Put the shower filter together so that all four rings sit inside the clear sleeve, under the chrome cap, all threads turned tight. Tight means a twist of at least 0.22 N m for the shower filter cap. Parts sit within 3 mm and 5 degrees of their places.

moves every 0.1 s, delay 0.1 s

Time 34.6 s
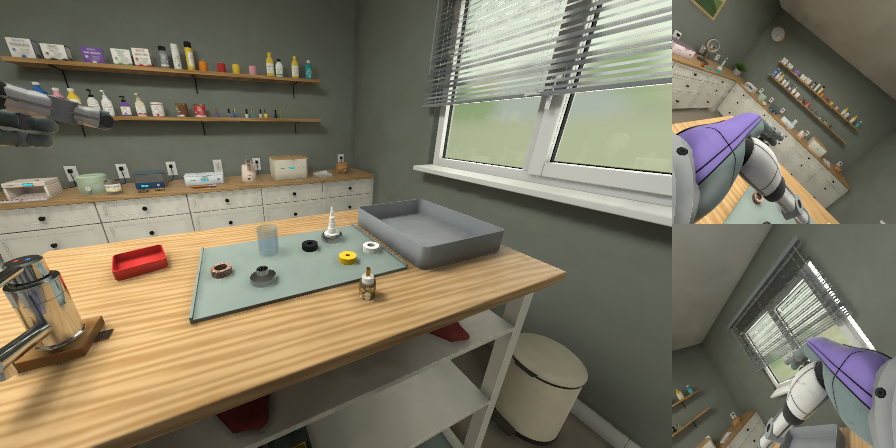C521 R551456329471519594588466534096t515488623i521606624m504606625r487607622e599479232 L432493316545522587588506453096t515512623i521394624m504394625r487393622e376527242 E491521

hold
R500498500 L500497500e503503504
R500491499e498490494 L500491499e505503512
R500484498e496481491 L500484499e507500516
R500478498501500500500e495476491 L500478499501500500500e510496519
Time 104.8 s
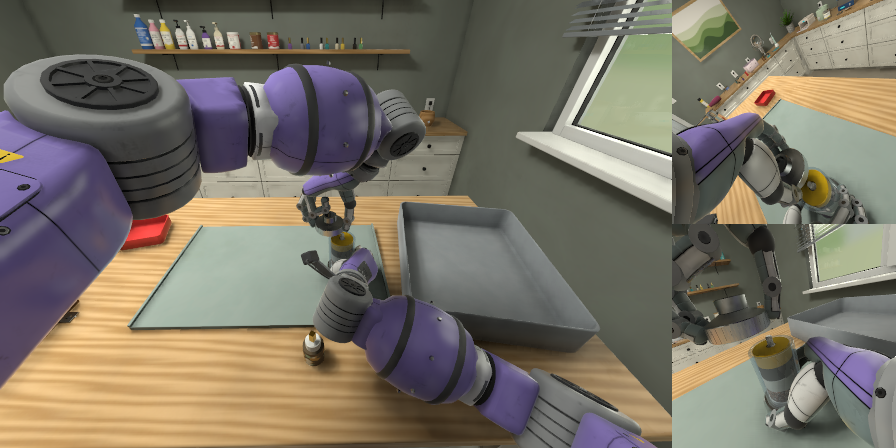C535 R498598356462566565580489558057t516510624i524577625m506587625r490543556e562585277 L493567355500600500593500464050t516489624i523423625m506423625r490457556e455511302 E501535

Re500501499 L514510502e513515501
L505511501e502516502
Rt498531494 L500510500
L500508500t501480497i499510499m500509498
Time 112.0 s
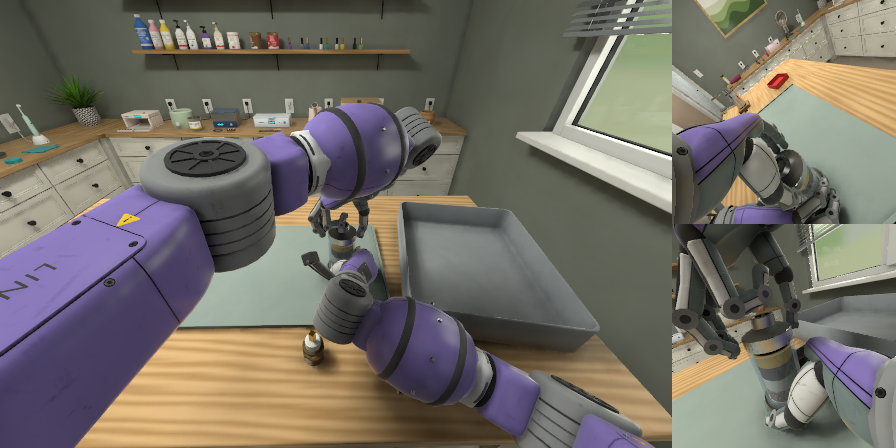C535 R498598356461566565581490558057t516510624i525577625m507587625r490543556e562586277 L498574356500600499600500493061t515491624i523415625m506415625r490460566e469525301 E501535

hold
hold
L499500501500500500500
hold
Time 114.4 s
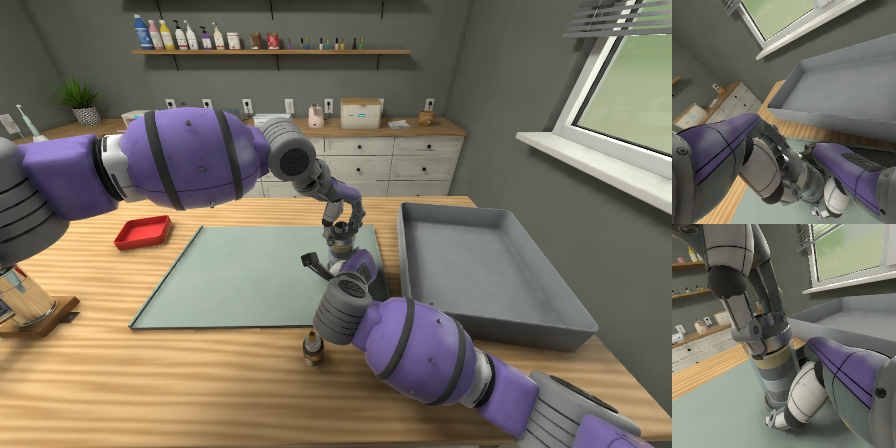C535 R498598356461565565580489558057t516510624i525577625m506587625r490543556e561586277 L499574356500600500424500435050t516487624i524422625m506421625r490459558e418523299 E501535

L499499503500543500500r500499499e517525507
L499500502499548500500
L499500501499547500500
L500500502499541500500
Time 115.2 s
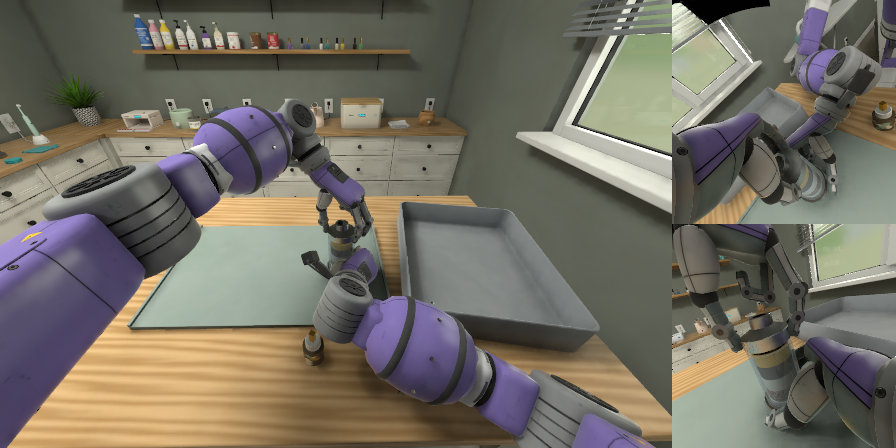C535 R498598356461565565580490558057t517510624i525577626m506587625r490543556e562586277 L498574356501600500410501544050t516487624i524422625m506421625r490458556e445532305 E501535

hold
Lt497483497r499499499
hold
L500500500500500500500
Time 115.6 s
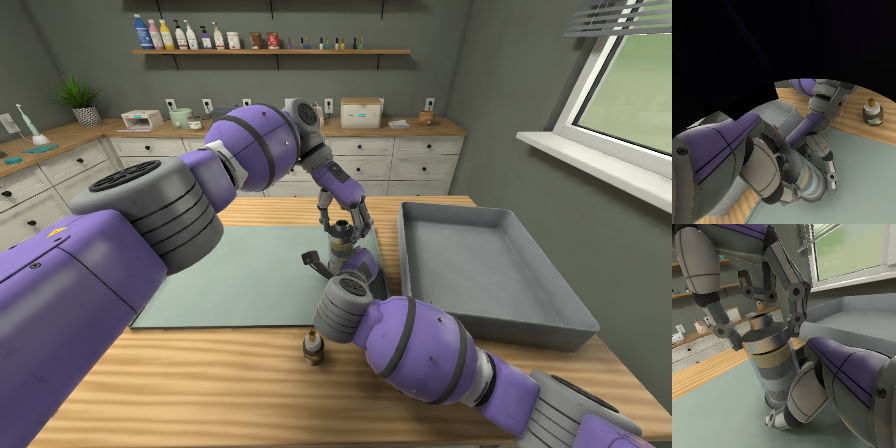C535 R498598356461565565580490558057t517510624i525577626m506587625r490543556e562586277 L498574356501600500413501549050t516487624i524422625m506421625r490457556e452530305 E501535

hold
Rt496528495i498486498m500485498 L500500501
hold
Lt498484498
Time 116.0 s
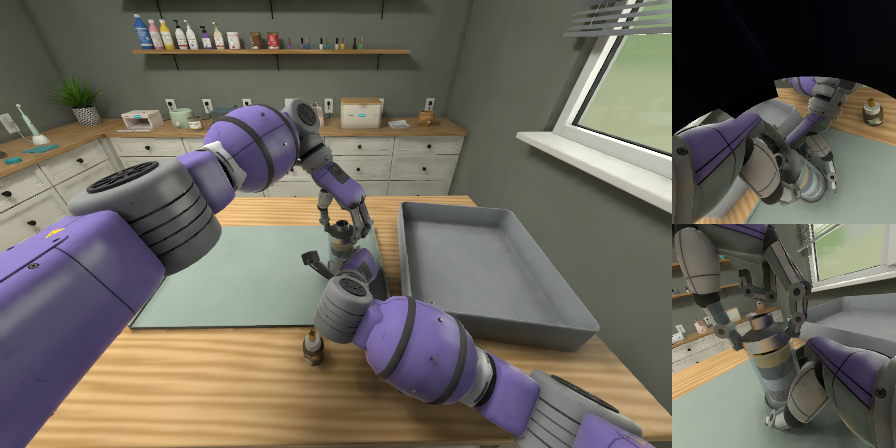C535 R498598356461565565580490558057t517510624i524577626m506587625r490543556e562586277 L498574356501600500413501550050t515487624i524422625m506421625r489457555e451531305 E501535

L500500501500498501500t499492499i499504499m500505499
L500500501500496501500t500501500i500499500m500500501
L500500501500495501500m500499500
L501500500500495501500t500502500i500499500m500499500
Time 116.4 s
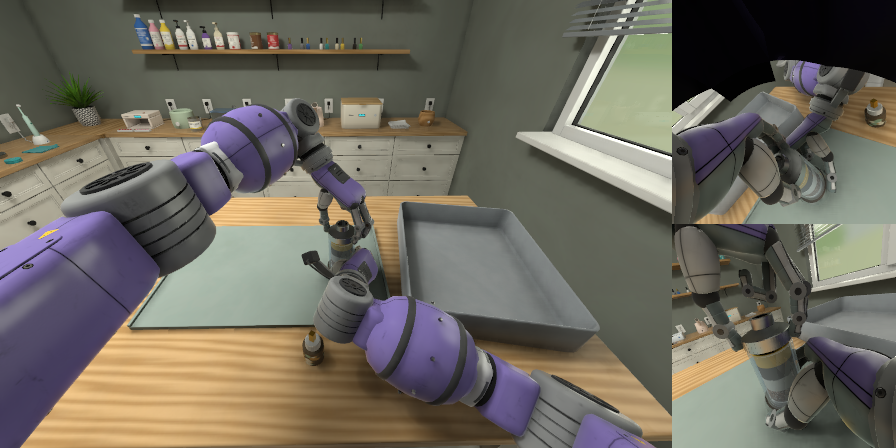C535 R498598356461565565580490559057t516510624i524577626m507587626r490543556e562586277 L498574356501600500412500547053t516488624i524420625m507419626r489457555e449531305 E501535

L500501501499486501500t500502500i500499500m500499499
L500501501499472500500t500504500i500498500m500497500
L499500500500463499500i499496500m500496500r500502504
L499500500500456499500i499496500r500501505e448500490
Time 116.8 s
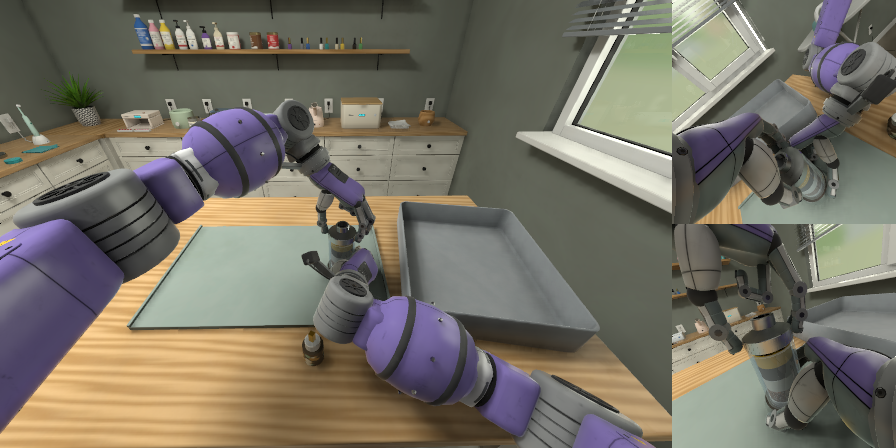C535 R498598356461565565580490559057t515510624i524577626m507587626r490543556e562586277 L498574356499600500402499519058t516490624i525417625m507417625r489457556e438533304 E501535

L500501500499453499500t499500500i499497500m500499500r501501505
L501501499499454499500i500499500r501501506
L501500499500455499500i500501500
L501500499500455499500r500501504
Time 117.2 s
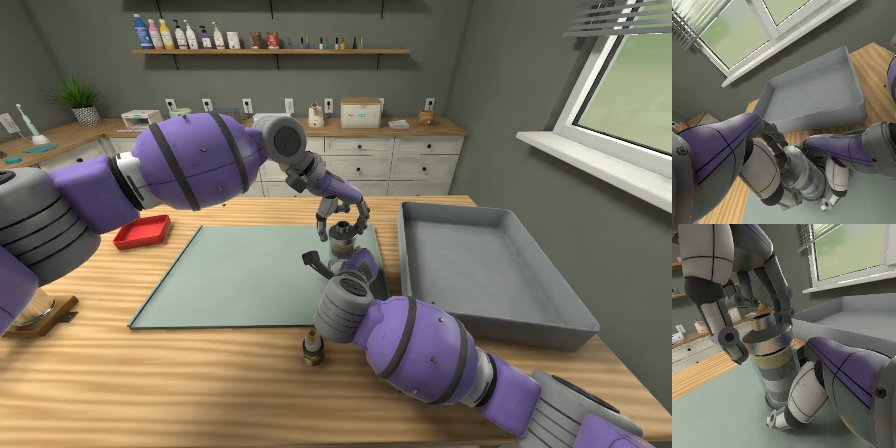C535 R498597356461565565580490559057t515510624i524577626m507587626r490543556e562586277 L498574356499600500412499452062t515491624i524414625m507415625r490459563e420531300 E501535

L501500500500455499500r500501502
L500500501500454500500
L501500501500451500500r500500501
L501500500500449500500
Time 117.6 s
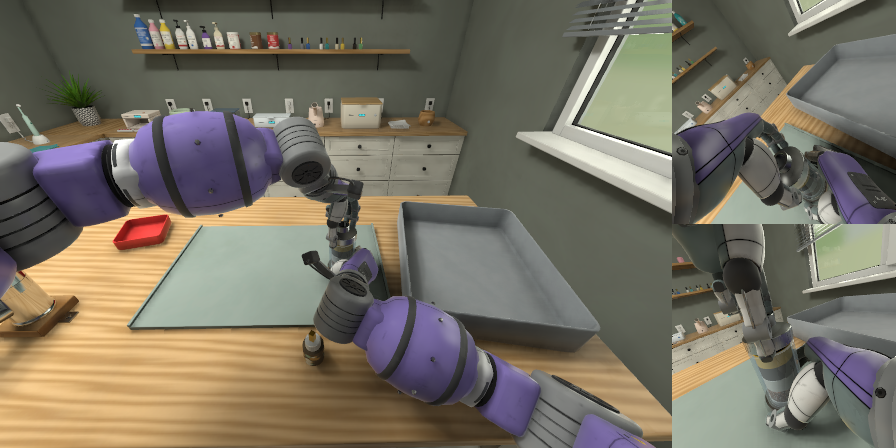C535 R498597356461565565580490558057t515510624i524577626m507587626r490543556e562586277 L498574356500600500464500407061t515491624i524415625m507415625r490460566e420525300 E501535

L501500500500448500500
L500500501500446501500e547496509
L500500501499447501500
L501500500499447501500
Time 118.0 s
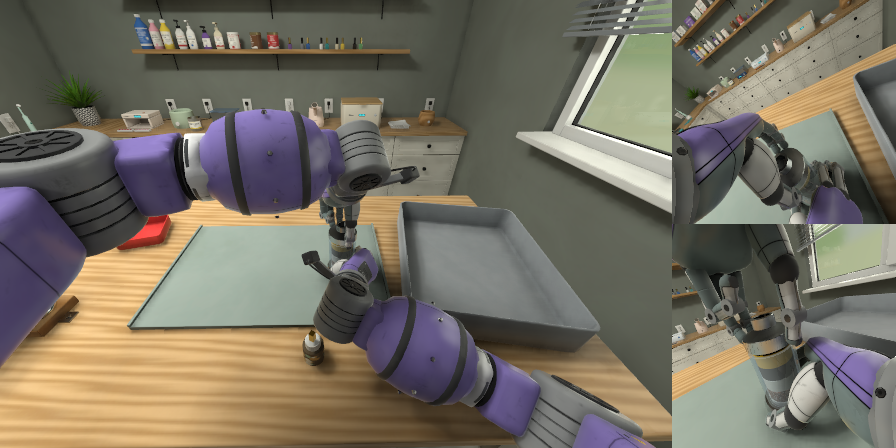C535 R498597356461565565581490558057t515510624i524577626m507587626r490543556e562586277 L498574356501600500541500409061t515491624i524415625m507415625r490460566e435523304 E501535

L501502499499446501500e557495499
L501501499499449501500
L500499499500458501500e546501493
L500501498499465501500
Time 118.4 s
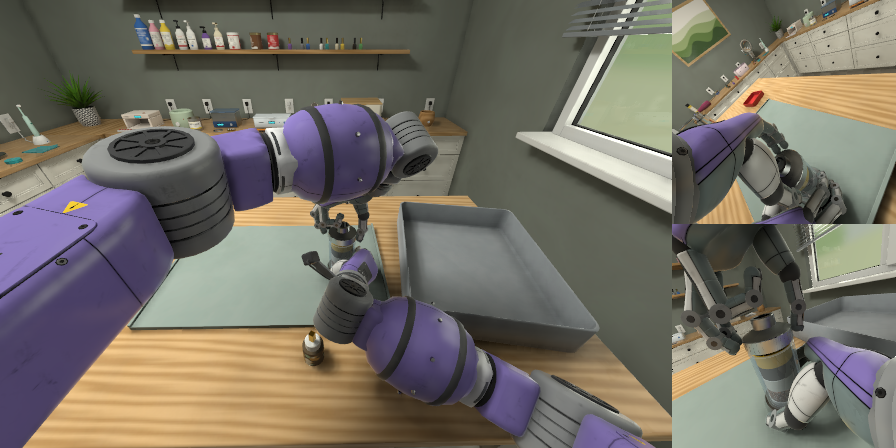C535 R498598356461565565581490558057t515510624i524577626m507587626r490543556e562586277 L498574356501600500593499464061t514491624i524415625m507415625r490460566e458523304 E501535

L500500500499469501500
L501501500500478500500
L501500500501489500500
hold
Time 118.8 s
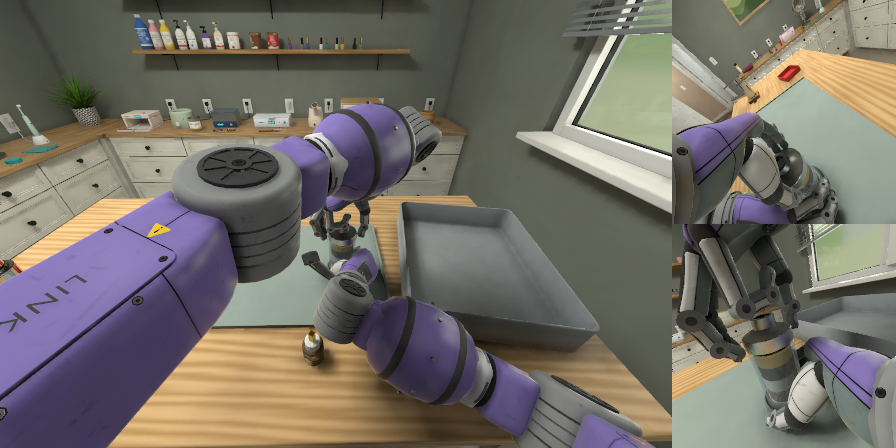C535 R498598356461565565581490558057t515510624i524577626m507587626r490543556e561586277 L498574356500600500600500503061t514491624i524415625m507415625r490460566e476526299 E501535

hold
Rt498527495m500485497
hold
L500500500500501500500t501495500i500505500m500505500e498497501
L500500500500503500500e494495502
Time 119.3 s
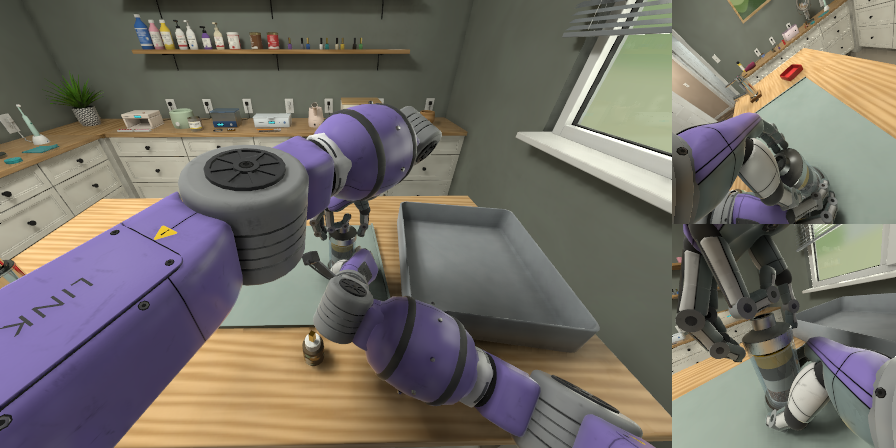C535 R498598356461565565581490558057t516510624i524577626m507587625r490543556e562586277 L499574356500600500600500503061t514491624i524415625m507415625r490460566e477526298 E501535

L500500500500504500500t500495500i500505500m500505500e491495502
L500500500500505500500t500501500i500505500m500505500
L499500501499512500500t500501500i500505500m500505500
L500500501499525500500t500498500i500501500m500501500
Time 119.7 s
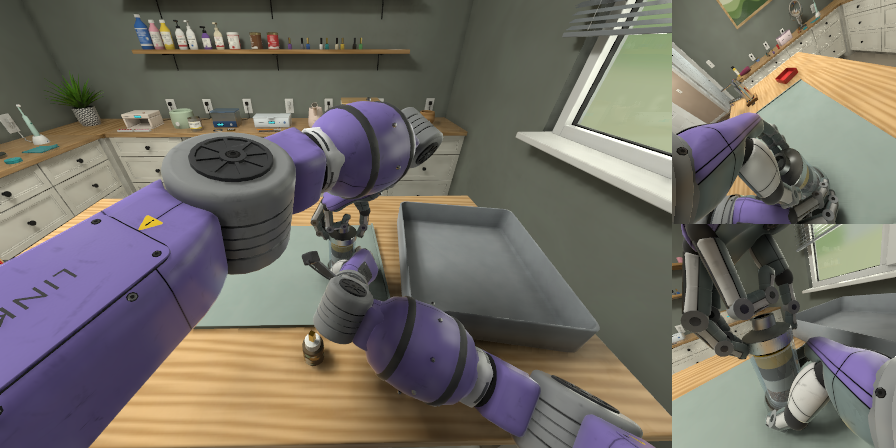C535 R498598356461565565581490558057t516510624i524577626m507587625r490543556e562586277 L498574356500600500600500495054t515490624i524421625m507421626r490460566e474524300 E501535

L500501500500535499500t500490500i500501500m500502499r500500499
L500500500500542499500t501482498i499504499m500505498r500500497
L500500500500548500500t501480498i499507499m500507498
L499500500500551500500m500508498r500500497
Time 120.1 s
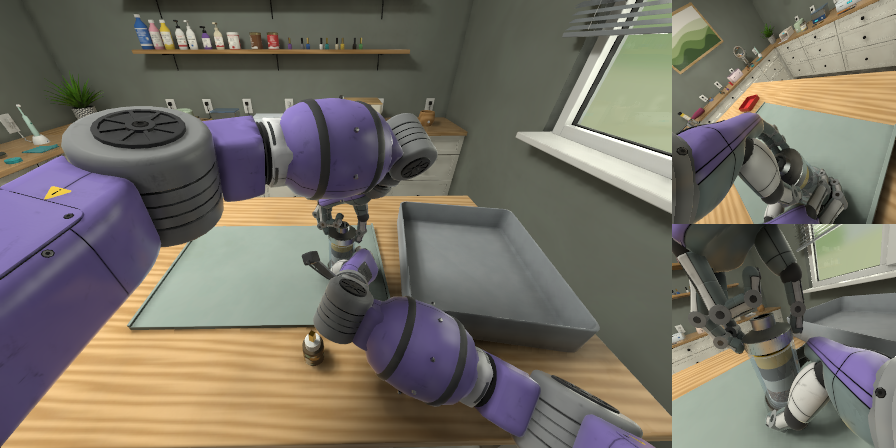C535 R498598356461565565581490558057t516510624i524577626m507587625r490543556e562586277 L499574356500600500582500442052t516488624i524421625m506421625r490460564e457519303 E501535

L499500500500552499500t500481497i500509499m500509498r500500497
L499500501500552499500
Rt499527496i498488498m500486498 L499500501500552500500t499481497i499509499r500500497
L499500501500552500500r500500497
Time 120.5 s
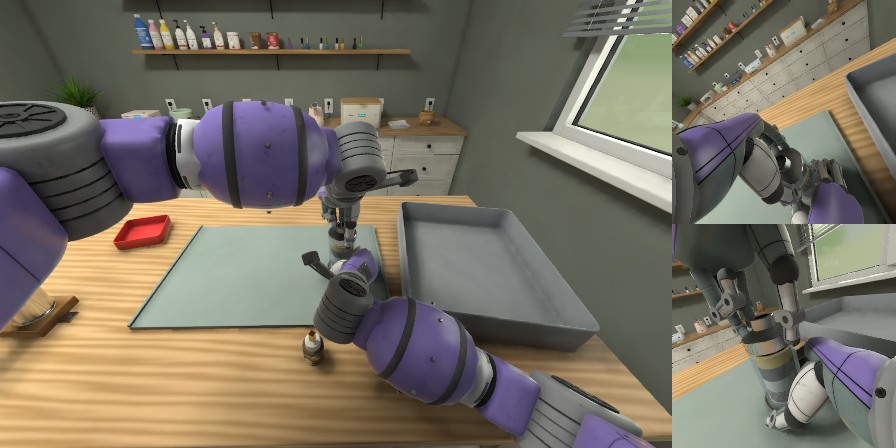C535 R498598356461565565581490558057t516510624i524577626m507587625r490543556e562586277 L499574356500600500516500401051t517487624i524422625m507421625r490460561e435518303 E501535

L499500501499552500500e465508491
L499500501500549499500t498482497r500499497
L499500501500546499500
L499500502500543499500
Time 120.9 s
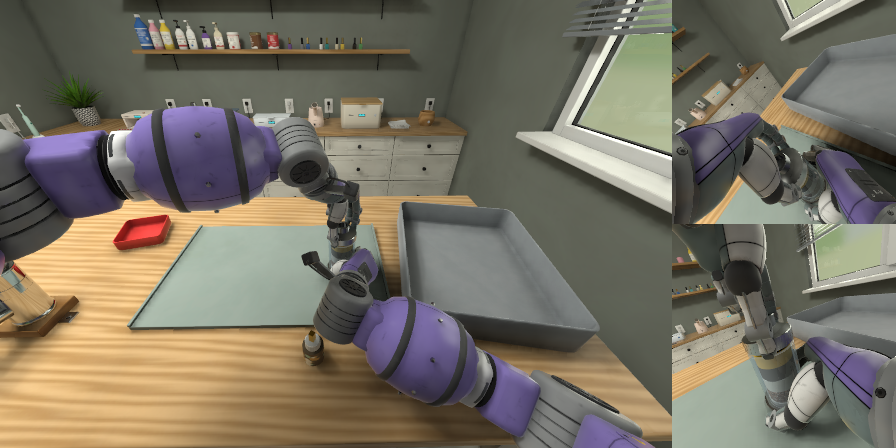C535 R498598356461565565581490558057t516510624i524577626m507586625r490543556e562586277 L499574355500600500443500418051t516487624i524421625m506421625r490459557e420522300 E501535

L499500502500543499500r500499499
L499499502500542500500
L499499502499545500500
L500500502499549500500
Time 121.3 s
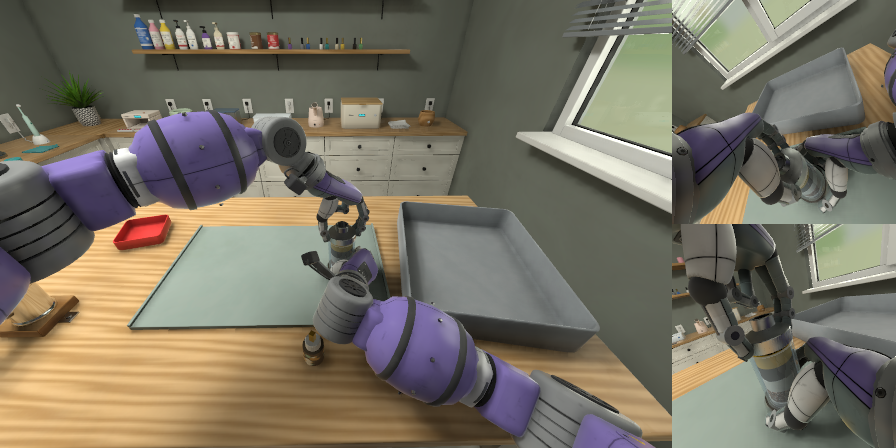C535 R498598356461565565581490558057t516510624i524577626m507586625r490543556e562586277 L498574355499600501405500469051t516487624i524421625m507421625r490458556e420529300 E501535

L500500502499546500500
Rt498528496 L500500501500537500500
L500500501500532500500
L500500501499527501500
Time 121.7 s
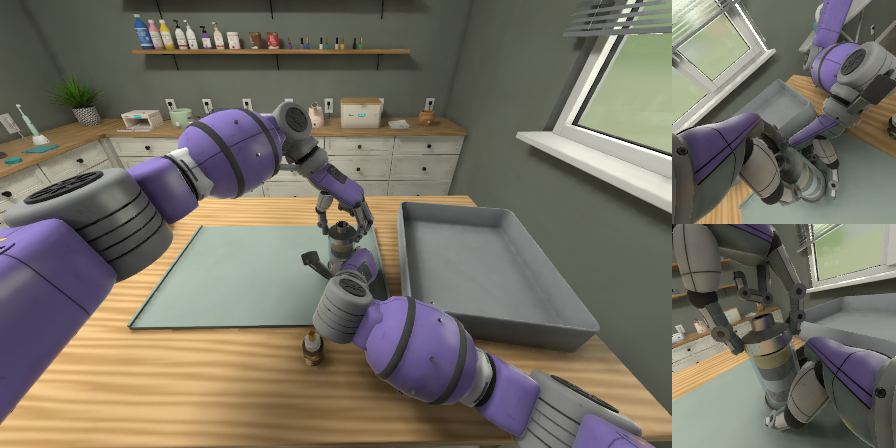C535 R498598356461565565581490558057t516510624i524577626m507586625r490543556e562586277 L498574356501600501405500531051t516487624i524421625m507421625r490458556e437533304 E501535

Rt498529495i498487498m500485498 L501500500499515501500
hold
Rt498531494i498486497m500485497
hold
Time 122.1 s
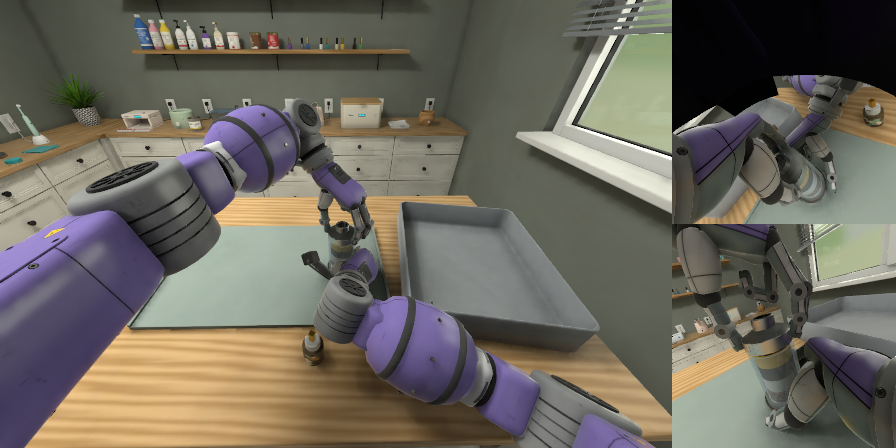C535 R498598356461566565580490558057t516510624i524577626m507587625r490543556e562586277 L498574356500600500413500549051t516487624i524421625m507421625r490458556e451531305 E501535

Lt499488499i499506500m500506499r500499500
L500500501500498500500t500497500i500501500m500502500r500499500
L500500501500496500500t500501500i500499500m500499500r500501500
L500500500500495500500t500502500i500499500m500499500r500501500
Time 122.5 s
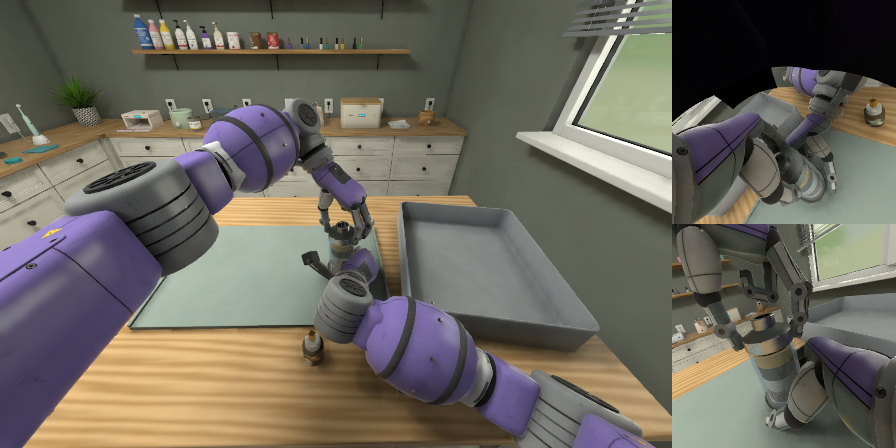C535 R498598356461565565580490559057t516510624i524577625m507587625r490543556e562586277 L498574356500600500412500548053t516487624i524420626m507419626r490457556e450531305 E501535

L500500501500490500500t500502500i500499500m500499500
L500501501499478501500t500503500i500498500m500498500e464503497
L500501500499467500500t500504500i500496500m500497500
L499500499500461499500t500503500
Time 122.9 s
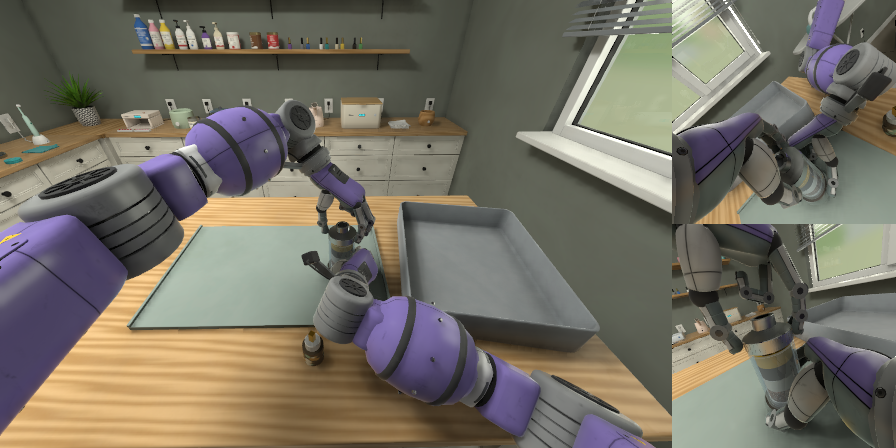C535 R498598356461565565580490559057t516510624i524577625m507587625r490543556e562586277 L498574356499600500403499525058t516490624i524417626m507417626r490458556e440532305 E501535

Rt498529495i499486498 L499500500500456499500i499498500r500500501e453494489
L501500500500454499500r500501505
L501500500500454499500t499499500
L501500500500457499500r500501506
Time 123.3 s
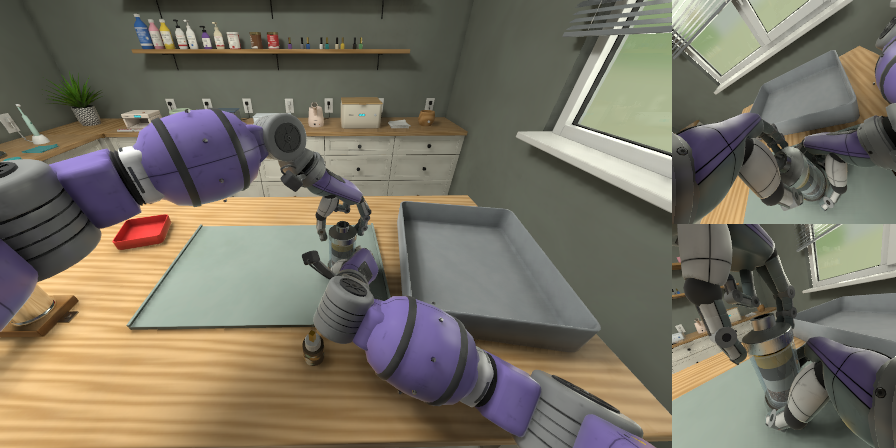C535 R498597356461566565580490559057t516510624i525577625m507587625r490543556e562586277 L498574356499600500409499459062t516492624i523415626m507416626r490459559e421529301 E501535

L500500500500458499500r500501505
L500500499500456499500r500501504
L501500500500455500500r500500503
L501500501499450500500
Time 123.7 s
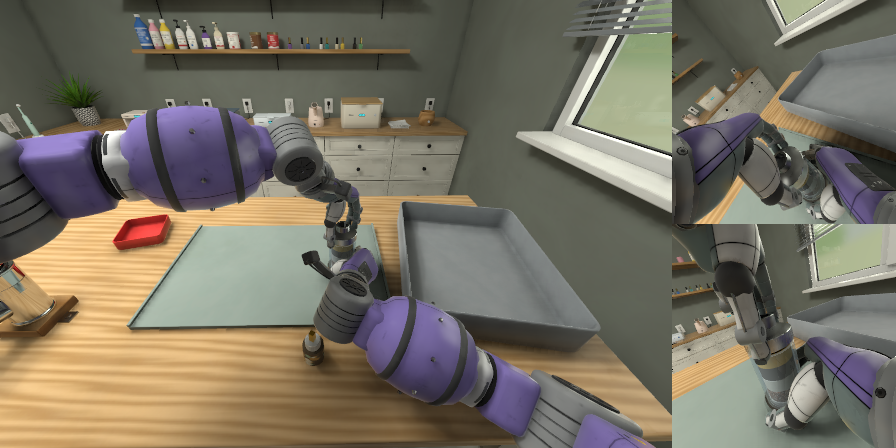C535 R498597356461566565581490558057t516510624i525577625m507587625r490543556e562586277 L498574355500600500453500412061t515492624i523415626m507416626r490460565e419522299 E501535

L500501501500448500500
L501500500500448501500
L501500500500447501500e548498508
Rt498528495i498487498m500485498 L501501500500446501500
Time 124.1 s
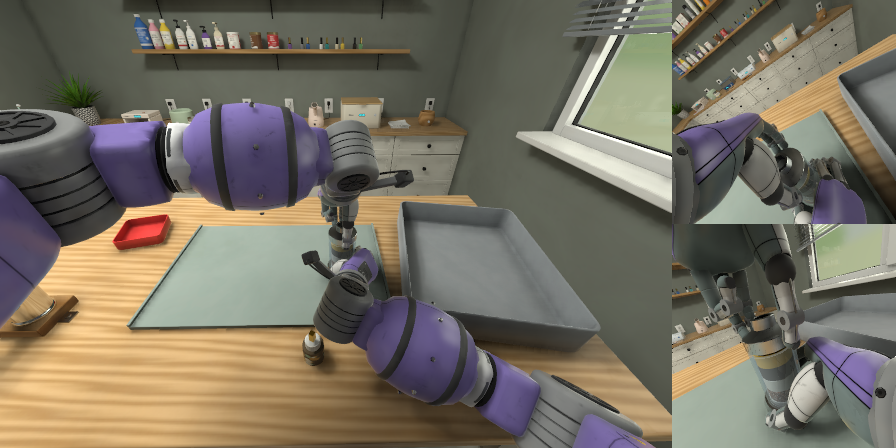C535 R498597356461566565581490558057t516510624i525577625m507587625r490543556e562586277 L499574356501600500528500404061t515492624i523415626m507416626r490460566e432519303 E501535

L500500500499447501500e552504502
L500501499499447500500
L501501499499451501500
L501501499499461501500
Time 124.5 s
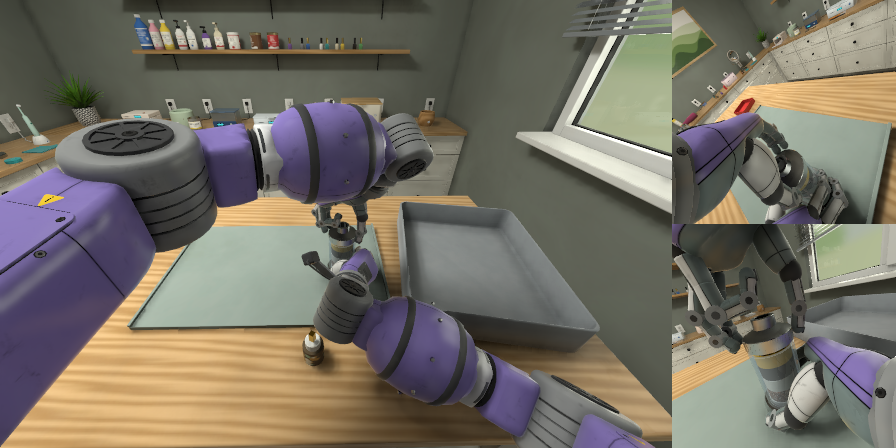C535 R498598356461566565581490558057t516510624i524577625m507587625r490543556e562586277 L498574356501600501588500453061t515492624i523415626m507415626r490460566e454521304 E501535

L501501499499468501500
L500502499499472501500e541504487
L500501499500480500500
L501499500501492500500
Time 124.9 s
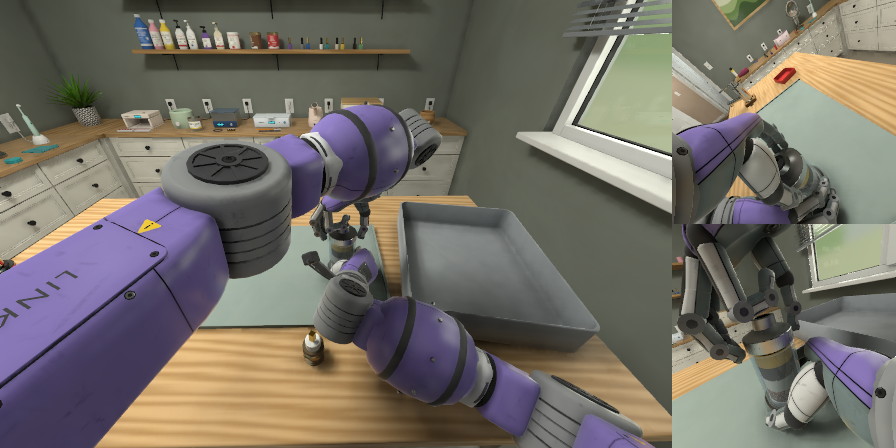C535 R498598356461566565581490558057t516510624i524577625m507587625r490543556e562586277 L499574356500600499600500499061t515491624i523415626m507415626r490460566e474525300 E501535

L500500500500498500500
hold
hold
Lm500501500
L500500501500502500500t500495500i500504500m500505500
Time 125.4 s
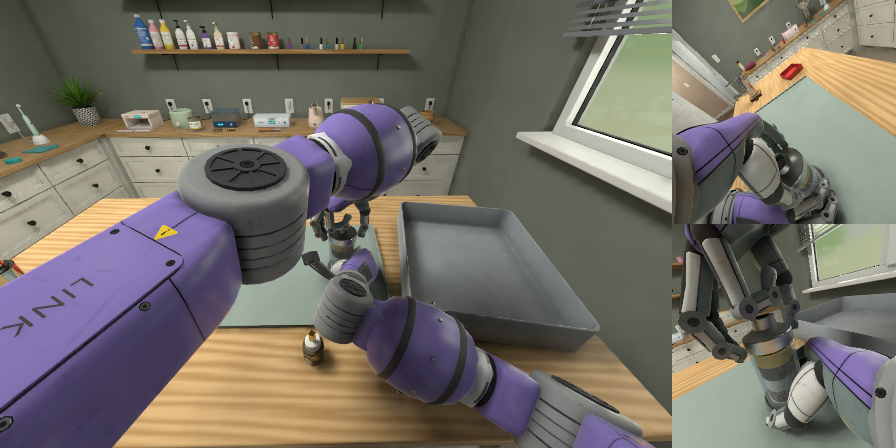C535 R498598356461566565581490558057t516510624i524577625m507587625r490543556e562586277 L499574356500600500600500504061t515491624i523415626m507415626r490460566e477525298 E501535

L500500500500504500500
L500500500500505500500t500495500i500504500m500505500
L500500501500507500500t500501500i500505500m500505500e490493503
L500500501500518500500t500501500i500505500m500501500
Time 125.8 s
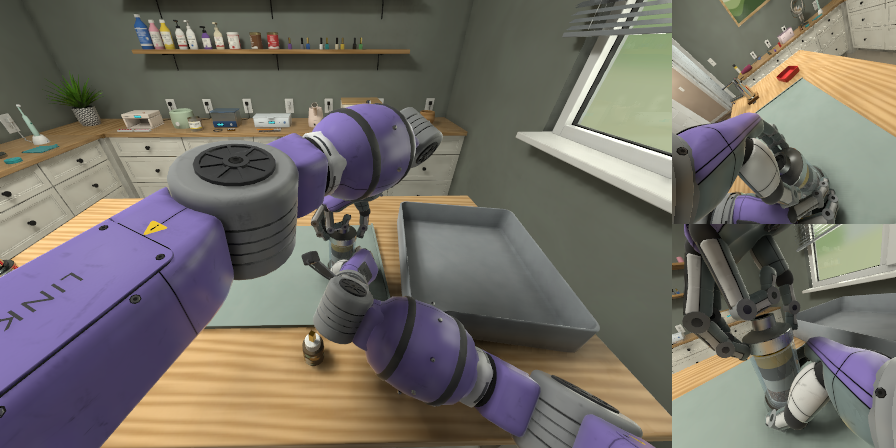C535 R498598356461566565581490558057t516510624i524577625m507587625r490543556e562586277 L499574356500600500600500499054t515489624i523419626m507419626r490460566e475525299 E501535

L500500500500531500500i500505500
L500500500500539499500t500495500i500501500m500503499
L500500500500545499500t501487499i500503499m500506498r500500498
L500500500500550500500t501481498i500506499m500509498r500500497e450485502
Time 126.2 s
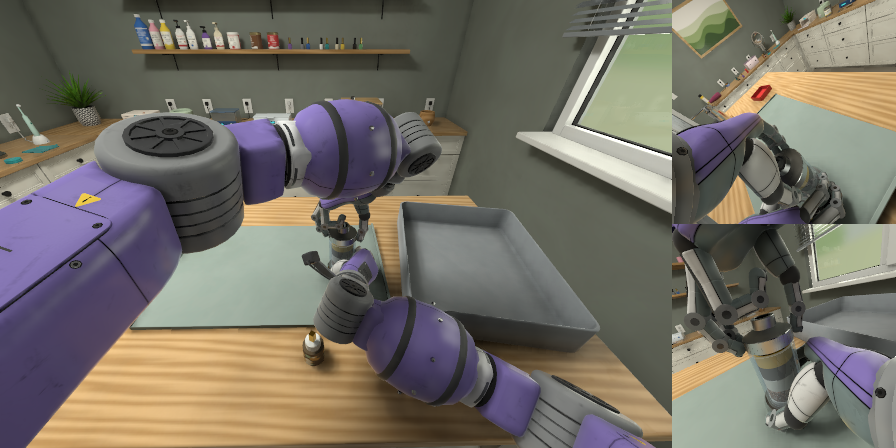C535 R498598356461566565581490558057t516510624i524577625m507587625r490543556e562586277 L499574356500600500591500458054t515490624i523421626m507420626r490460566e460520303 E501535

L500500500500551500500t501481498i500508499
L500499500499552500500t500481497i499509499m500510498r500500497
L500499500499552500500r500500497e453499494
L500500500500553499500
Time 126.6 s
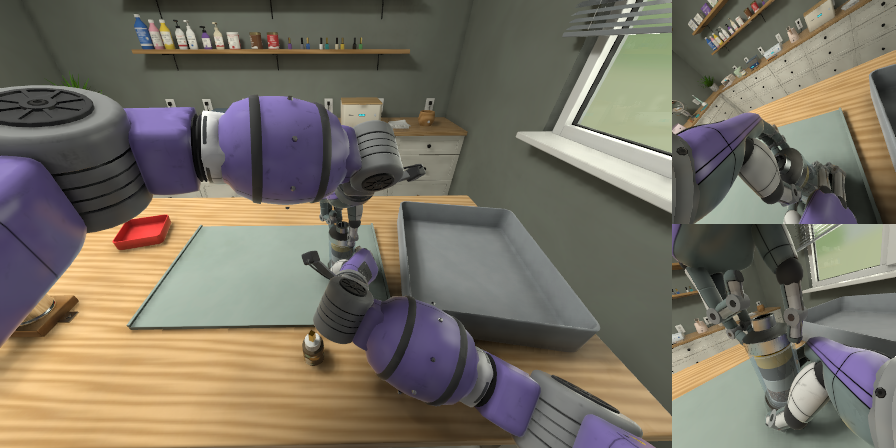C535 R498597356461566565581490558057t516510624i524577625m507587625r490543556e562586277 L499574356500600500535500406051t516487624i524421625m507421625r490459563e438516303 E501535

L499500500500553499500r500500497e459507491
L499499500500551499500
L500500501499547499500
L500500501499544499500r500499498
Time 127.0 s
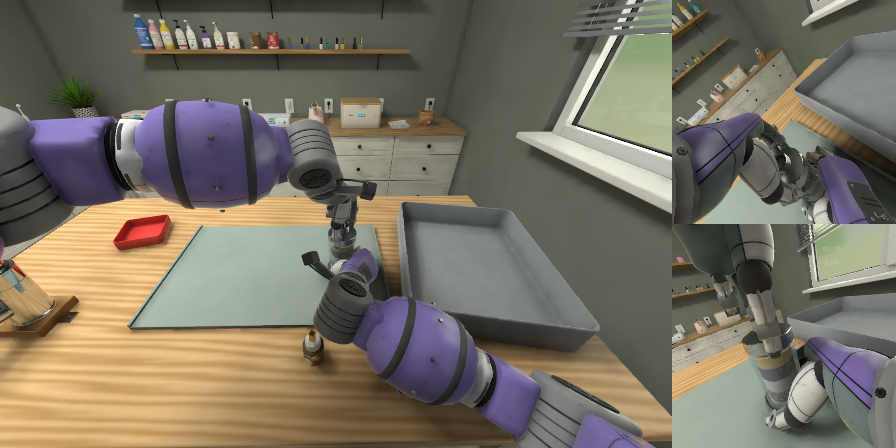C535 R498598356461566565581490558057t516510624i524577625m507587625r490543556e562586277 L499574355499600500458500409051t516487624i524421625m507421625r490459559e421518300 E501535

L499499501500542499500
L499499501500542500500
L500499501499543500500r500499498e519527508
L500500501499546500500
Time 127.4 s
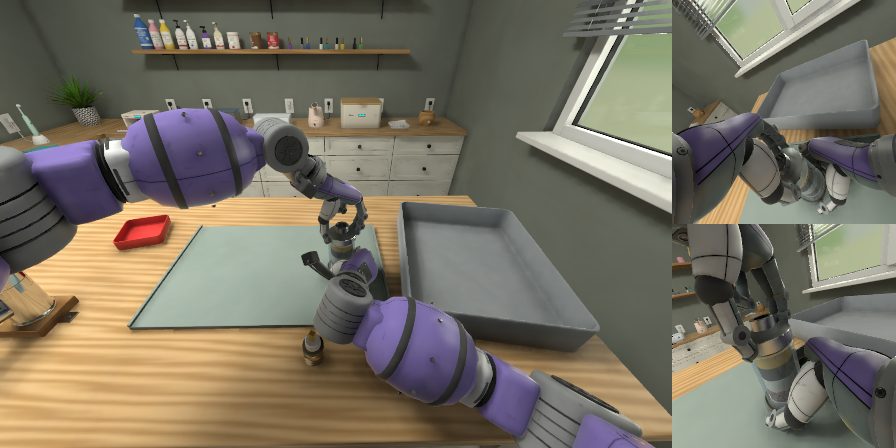C535 R498598356461566565581490558057t516510624i524577626m507587625r490543556e562586277 L498574356499600501411500455051t516487624i524421625m507421625r490458557e419527300 E501535

L500500501499548500500
L500500500499541500500
L500500500499534500500
L500500501499531501500
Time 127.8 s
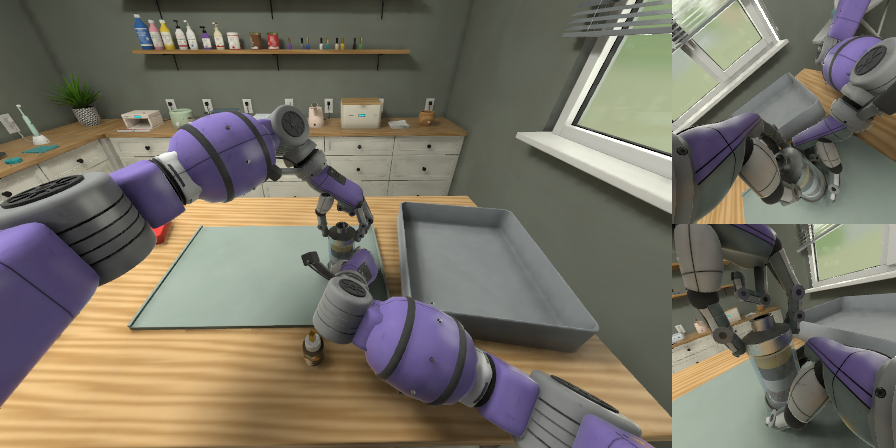C535 R498598356461566565581490558057t516510624i524577626m507587625r490543556e561586277 L498575356501600501402500520051t516487624i524421625m507421625r490458556e434534304 E501535

L501499500499520501500t498483498r500499500
L501499499499508501500
hold
hold
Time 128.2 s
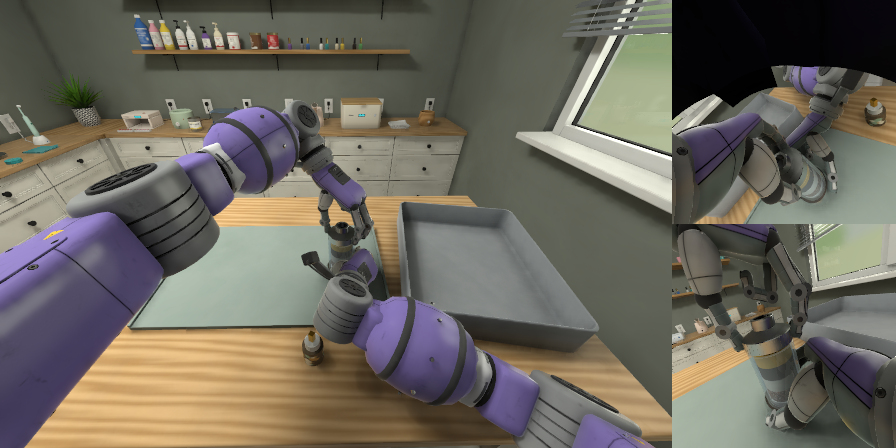C535 R498598356461566565580490558057t516510624i524577626m507587625r490543556e561586277 L499575356501600500413501549051t516487624i524421625m507421625r490457556e450531305 E501535

L500500500500498501500t499484498m500509498
L500500500500496501500t499493499i500504499m500504499
L500500500500496500500t501500500i500499500m500499500
L500500501500493500500t501501500
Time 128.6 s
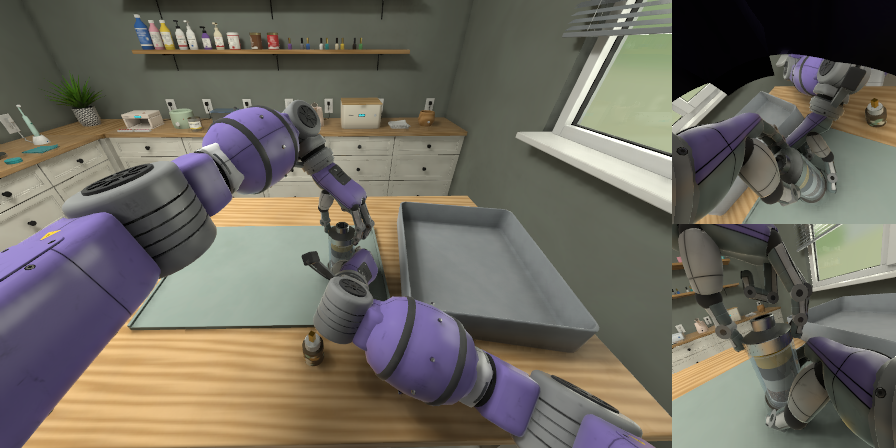C535 R498598356461566565580490559057t516510624i524577626m507587625r490543556e562586277 L499575356500600500412500547051t515487624i524421625m507421625r490457556e449531305 E501535

L500500501499481501500t501502500i500498500m500499500
L500500500499468500500t500502500i500498500m500498500e451505496
L499500499500462499500t500504500i500496500m500496500
L499501499500457499500i499496500
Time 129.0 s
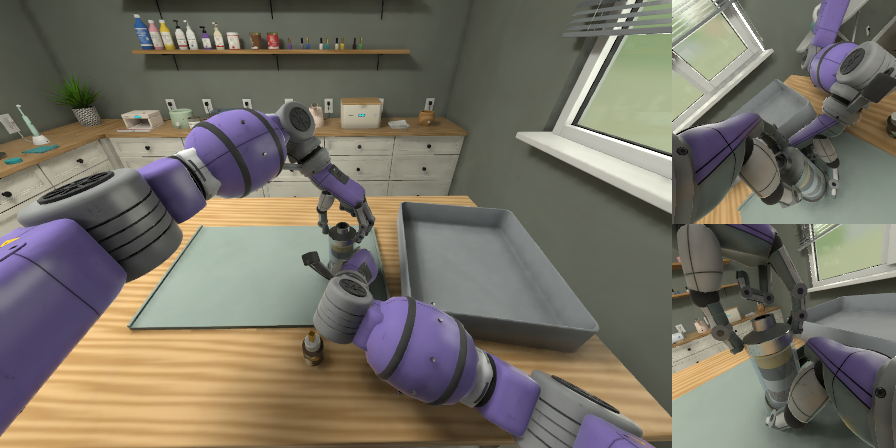C535 R498598356461566565580490559057t516510624i524577626m507587625r490543556e562586277 L499574356499600500402499521056t515489624i524418625m507419625r490457556e436533304 E501535

L500501500500454499500i499498500
L501500499500454499500t500501500r500502504
L501500499500455499500t500499500r500501505e484480494
L501500499499455499500t500499500r500501506
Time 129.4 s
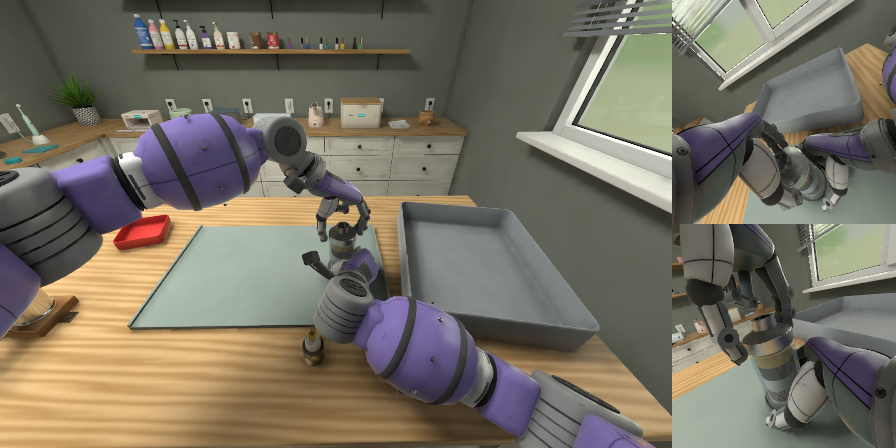C535 R498598356461566565580490559057t516510624i524577626m507587625r490543556e562586277 L499574356499600500410499455062t515492624i523415625m507415625r490457556e420530300 E501535

L501500500499455499500r500501506e504489501
L500501500500453500500r500501505
L501500500500450500500r500501504
L501499501500447500500
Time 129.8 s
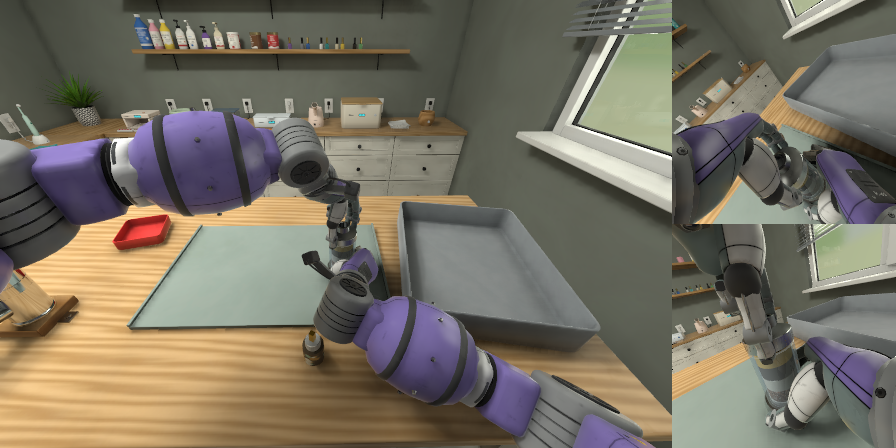C535 R498597356461566565581490558057t516510624i524577626m507587625r490543556e562586277 L499574355500600499460499409061t515492624i523415625m507415625r490459564e421524300 E501535

L500500501500448501500e541494509
L500500501500448501500
L501500500500447501500e551498505
L501501499499446501500
